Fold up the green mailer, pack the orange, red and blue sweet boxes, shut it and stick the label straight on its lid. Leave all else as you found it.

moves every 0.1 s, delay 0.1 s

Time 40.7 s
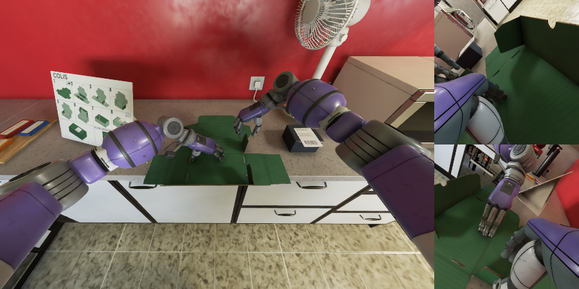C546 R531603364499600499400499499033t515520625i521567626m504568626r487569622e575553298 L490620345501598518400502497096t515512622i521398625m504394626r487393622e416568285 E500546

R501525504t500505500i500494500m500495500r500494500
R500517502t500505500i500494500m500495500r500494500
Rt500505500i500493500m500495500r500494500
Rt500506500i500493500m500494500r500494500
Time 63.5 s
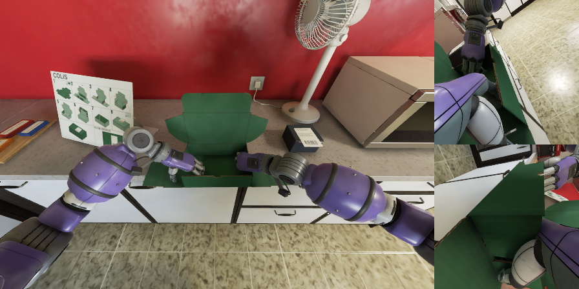C546 R529619342506569573400502507000t513533625i520545624m504548623r487548622e606574260 L473617321500600500400500491071t515496624i521409626m504411625r488410622e412587262 E500546

L482478512500499500500t500488500i500511500m500512500r500511500
L480473509t500489500i500511500m500511500r500512500
L478469504t500498500i500506500m500505500r500505500
L476470498502501500500t500498500i500506500m500504500r500505500
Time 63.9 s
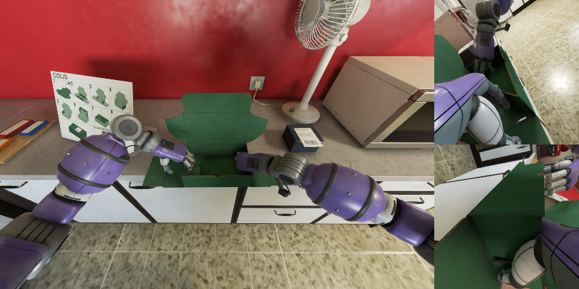C546 R529619342506569573400502507000t513533625i520545624m504548623r487548622e606574260 L466608325500600500400500490044t515482624i521422626m504425625r488423622e409583264 E500546

L472480489506502501500t500498500
L468489482511503501500
L468499478514504500500t500501500
L468505477517505500500t500499500m500499500
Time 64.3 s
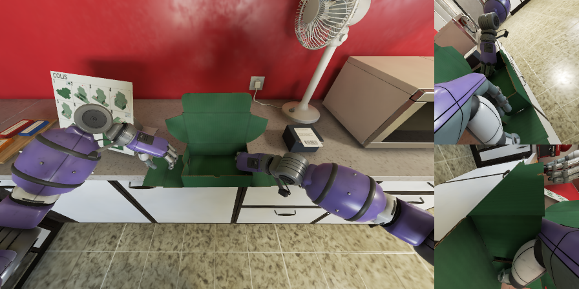C546 R529619342506569573400502507000t513533625i520545624m504548623r487548622e606574260 L453599320500600510400500493036t515479624i521428626m504428625r488428622e400579257 E500546

L469508477517505500500m500499500e479495443
L472510478517506500500
L477516482516507500500
L481523486516508499500m500501500
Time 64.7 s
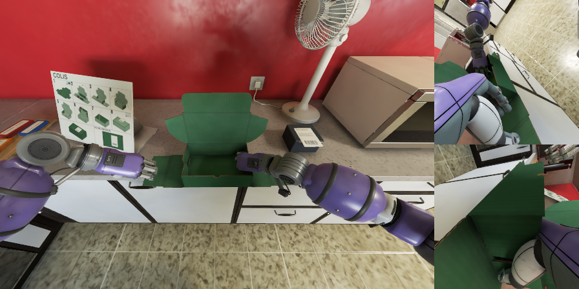C546 R529619342506569573400502507000t513533625i520545624m504548623r487548622e606574260 L439602310502592538400502503036t515479624i521428626m504428625r488428622e390577228 E500546

L485530489516508498500
L489534491515509498500
L491537493514509498500
L493539495514509498500
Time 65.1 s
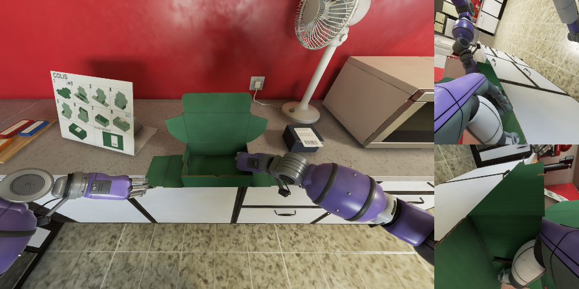C546 R529619342506569573400502507000t513533625i520545624m504548623r487548622e606574260 L433614306512581558401503516035t515479624i521428626m504428625r488428622e397583212 E500546

L495540499511507498500
L498541503508505499500
L499541506506503499500
L500536510504502500500
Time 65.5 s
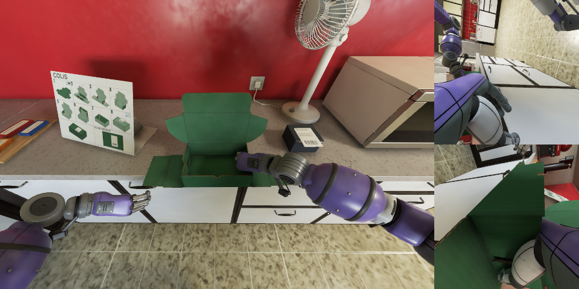C546 R529619342506569573400502507000t513533625i520545624m504548623r487548622e606574260 L431629306520571567403503525035t515479624i521428626m504428625r488428622e403588210 E500546

L500524517502501500500
L500514524501501500500
L500506527
L500498525499501500500
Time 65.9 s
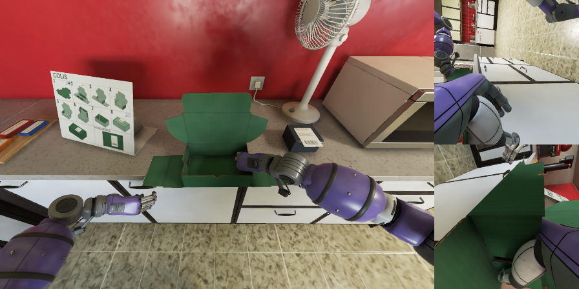C546 R529619342506569573400502507000t513533625i520545624m504548623r487548622e606574260 L431640314522568570404503528035t515479624i521428626m504428625r488428622e407593221 E500546

L500485517499503498500
L500474508500505496500
L500469504500505494500
L500468504499506493500
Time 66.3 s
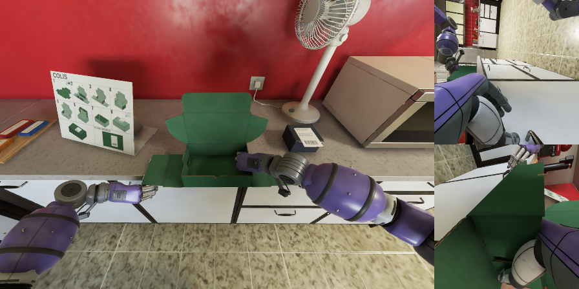C546 R529619342506569573400502507000t513533625i520545624m504548623r487548622e606574260 L431635320527567569405506532035t515479624i521428626m504428625r488428622e406592226 E500546

L503470504499509492500r499500499
L507471505499511490500
R503512500 L511472505498511489500
L513473506498509489500r500499500
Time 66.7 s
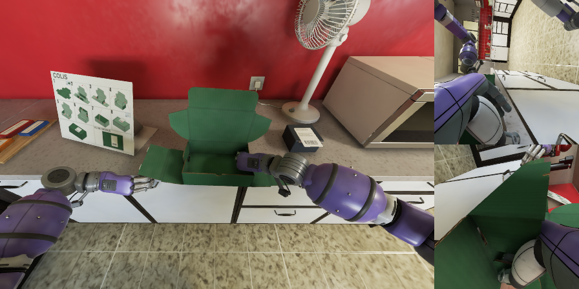C546 R529619342506568573400502507000t513533625i520545624m504548623r488547621e606574260 L434619321546563563413519545035t516478624i521428626m504429625r487428621e402589235 E500546

L513477505498507491500
L511481504498505493500
L506490502
hold
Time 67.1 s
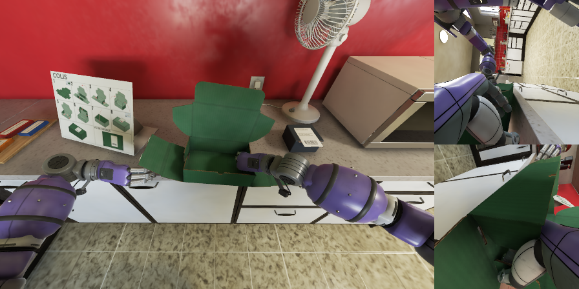C546 R529619342506568574400501507000t513532625i520545624m504547623r488547621e606574260 L439610322559558556420530552035t515478624i521428626m504429625r488428621e403589240 E500546

hold
R502514500 L505502502r499499501
L511502503499499499500
R503515499 L514502503498498499500
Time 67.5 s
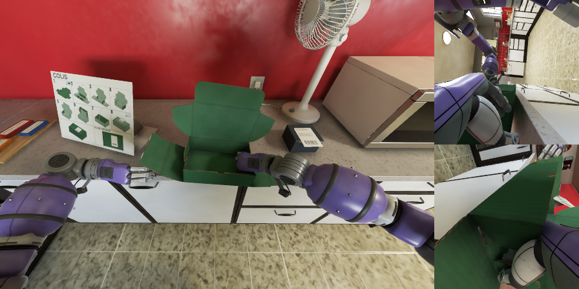C546 R529619342506567574400501507000t513532625i520545624m504547623r488547621e606574260 L440610322559558556420531552035t515478624i521428626m504429625r488428621e403589240 E500546

L513501503498497499500r500499500
L513498503498496500500
R503514500 L513495503498495500500
L513494503498494500500
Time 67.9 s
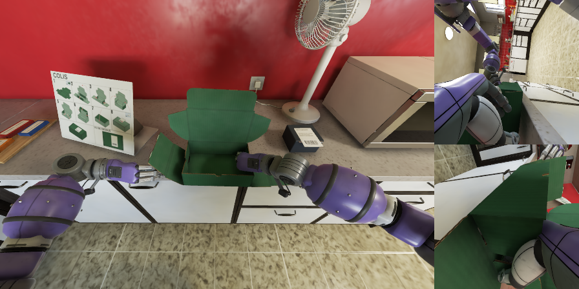C546 R529619342506568573400502507000t513533625i520545624m504547623r488547621e606574260 L447610324557559557418533547035t515478624i521428626m504429625r487427622e406592239 E500546

L511493504498495499500
L507496503498497499500
L503499502499499500500r500500499
Lm500499500
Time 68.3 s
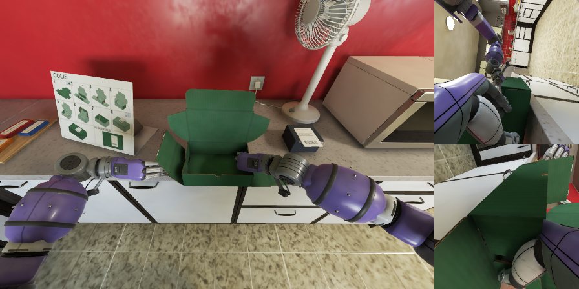C546 R529619342506568573400502507000t513533625i520545624m504547623r488547621e606574260 L450607324554560559416535542035t515478624i521428626m504429625r487427622e407592238 E500546

hold
Lr500500501
hold
L501500500
hold
Lm499499500
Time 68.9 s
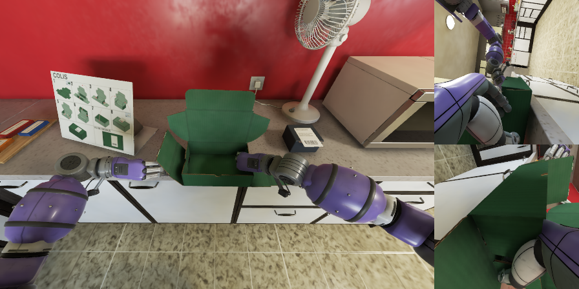C546 R529619342506568573400502507000t513533625i520545624m504548623r488547621e606574260 L450607324554560559416535541035t515478624i521428626m504428625r487427622e407592237 E500546

L500500501
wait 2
L493505500501502501500
L485511498502504502500
L479515497503504503500
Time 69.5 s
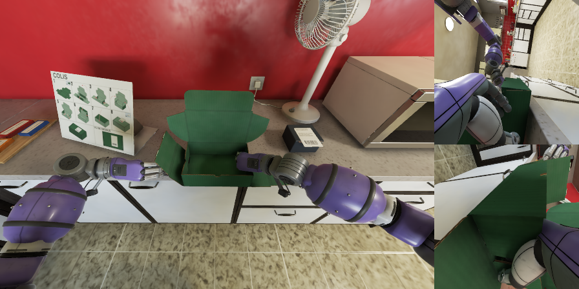C546 R529619342507568573400502507000t513533625i520545624m504548623r487547621e606574260 L447609323555560558417533545035t515478624i521428626m503428625r487428622e406592238 E500546

L477517496503503504500m501500500
L478519496502500507500
L480520496501496509500r500500499
L482519497502494509500
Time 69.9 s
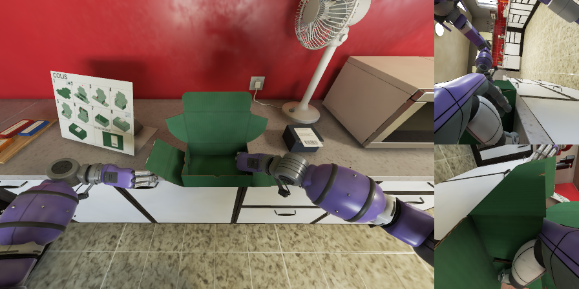C546 R529619342507568573400502507000t513533625i520545624m504548623r487548621e606574260 L438616322551562560415526547035t515478624i521428626m504428625r487428622e404590237 E500546

L483517497502494508500
L485514498501495507500
L488511500501496506500r500500501
L496501501500499501500
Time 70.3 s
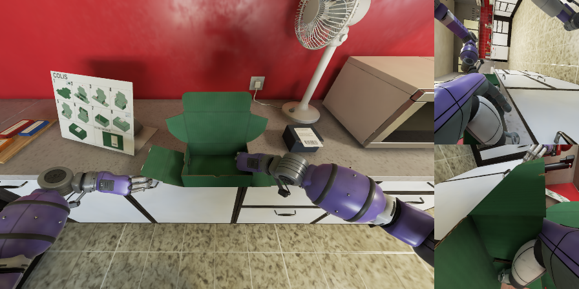C546 R529619342507568573400502507000t512533625i520545624m504548623r487548621e606574260 L430623321538565565409514540035t515478624i521428626m504428625r487428621e403590231 E500546

L503491502500503497500
L507484504499506494500
L510481504499508493500
L513478505499508492500
